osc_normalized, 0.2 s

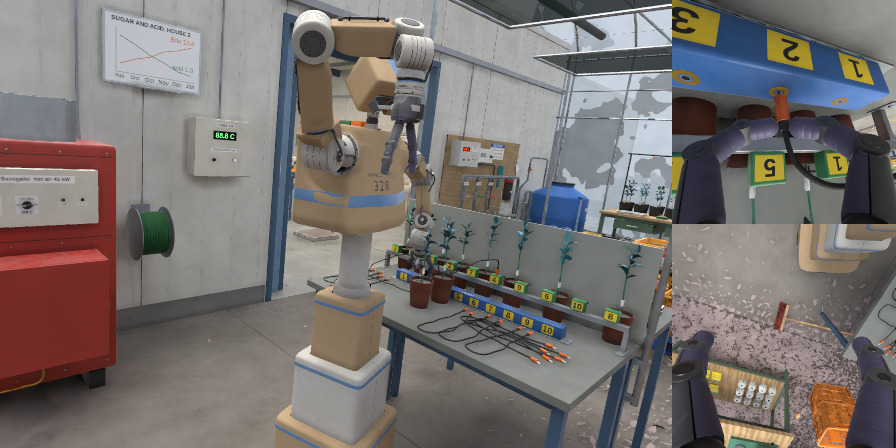R 275 -363 582, 0 0 -100, 0 100 0, 126, tips 0 -74 146, 0 74 147. L 13 657 79, -11 65 -75, -99 -12 4, 8, tips 0 12 130, 0 -12 131. Base. Camera 648 -1255 625, -49 85 -18, 85 52 9

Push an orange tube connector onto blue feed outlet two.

[0.000, 0.000, 0.000, 0.000, 0.000, 0.000, -1.00, 0.000, 0.000, 0.000, 0.000, 0.000, 0.000, 0.000, 0.000, 0.000, 0.000, 0.000, 0.000, 0.90, 0.000, -0.012, 0.004, 0.000, -0.024, 0.001, 0.000, 0.000, 0.000]
